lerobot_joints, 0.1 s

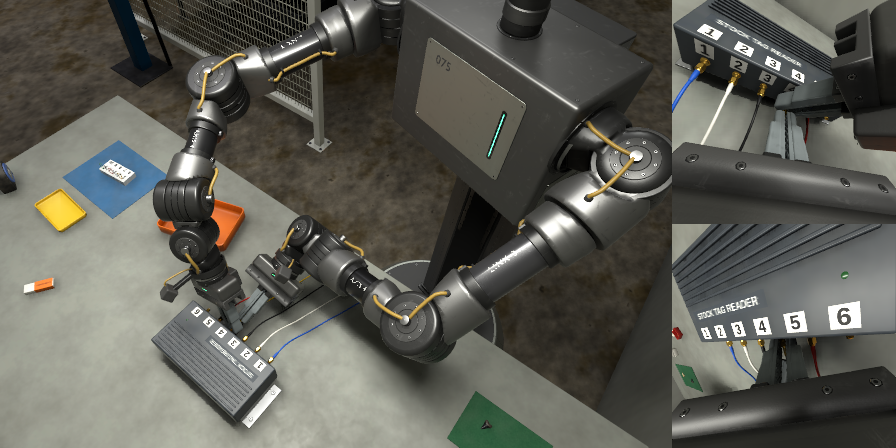R joints 77 18 -96 69 -52 9 -53, 613 -54 897, 5 50 -87, 25 -85 -47, 8. L joints 59 -2 -100 82 -9 -92 -49, 584 -58 898, 86 12 -49, 27 -93 26, 2. Torso joints 806. Base. Camera 668 384 1786, -34 -48 -81, -82 58 0
{"right_j1.pos": 77.1, "right_j2.pos": 17.9, "right_j3.pos": -95.8, "right_j4.pos": 69.0, "right_j5.pos": -51.6, "right_j6.pos": 8.7, "right_j7.pos": -52.9, "right_grip.pos": 7, "left_j1.pos": 58.5, "left_j2.pos": -2.2, "left_j3.pos": -100.4, "left_j4.pos": 82.4, "left_j5.pos": -9.4, "left_j6.pos": -91.6, "left_j7.pos": -48.8, "left_grip.pos": 1, "t1.pos": 805.8, "forward.pos": 0.0, "left.pos": 0.0, "turn_left.pos": 0.0}

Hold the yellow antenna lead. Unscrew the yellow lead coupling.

{"right_j1.pos": 83.7, "right_j2.pos": 6.2, "right_j3.pos": -104.6, "right_j4.pos": 69.1, "right_j5.pos": -63.5, "right_j6.pos": -5.8, "right_j7.pos": -43.1, "right_grip.pos": 0, "left_j1.pos": 58.6, "left_j2.pos": -2.1, "left_j3.pos": -100.6, "left_j4.pos": 82.3, "left_j5.pos": -9.4, "left_j6.pos": -91.3, "left_j7.pos": -48.5, "left_grip.pos": 0, "t1.pos": 806.3, "forward.pos": 0.1, "left.pos": 0.0, "turn_left.pos": 0.0}
